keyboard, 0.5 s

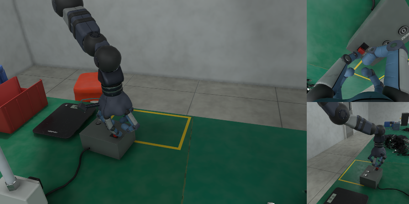R -136 503 649, 0 100 0, 50 0 86, 6, tips 0 0 146, 23 0 109, 0 23 108, -23 0 108. Base. Camera 592, -3 52 85, 100 5 0

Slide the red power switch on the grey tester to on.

> a12 w6 thumb 0 0 1
